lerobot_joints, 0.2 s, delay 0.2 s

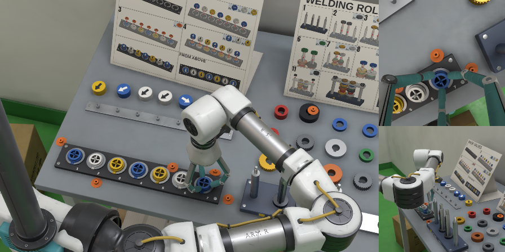R joints 89 58 -84 123 -92 93 26, 396 -181 30, -1 0 -100, -78 -63 0, 30, tips 0 -23 199, 17 9 198, -19 11 199. Torso joints 291. Base. Camera -313 -524 1468, 49 26 -83, 41 -91 -4
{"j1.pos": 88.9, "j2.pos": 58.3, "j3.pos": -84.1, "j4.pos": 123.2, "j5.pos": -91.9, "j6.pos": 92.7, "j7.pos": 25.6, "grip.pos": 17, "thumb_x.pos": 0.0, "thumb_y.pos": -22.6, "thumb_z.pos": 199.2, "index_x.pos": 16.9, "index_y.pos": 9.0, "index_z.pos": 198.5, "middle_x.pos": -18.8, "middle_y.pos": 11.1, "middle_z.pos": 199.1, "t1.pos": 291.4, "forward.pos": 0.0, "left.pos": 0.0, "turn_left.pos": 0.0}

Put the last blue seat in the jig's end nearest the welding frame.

{"j1.pos": 88.9, "j2.pos": 58.3, "j3.pos": -84.1, "j4.pos": 123.2, "j5.pos": -92.0, "j6.pos": 92.7, "j7.pos": 25.6, "grip.pos": 21, "thumb_x.pos": 0.0, "thumb_y.pos": -26.3, "thumb_z.pos": 199.6, "index_x.pos": 20.4, "index_y.pos": 11.1, "index_z.pos": 198.8, "middle_x.pos": -21.1, "middle_y.pos": 12.5, "middle_z.pos": 199.3, "t1.pos": 291.4, "forward.pos": 0.0, "left.pos": 0.0, "turn_left.pos": 0.0}
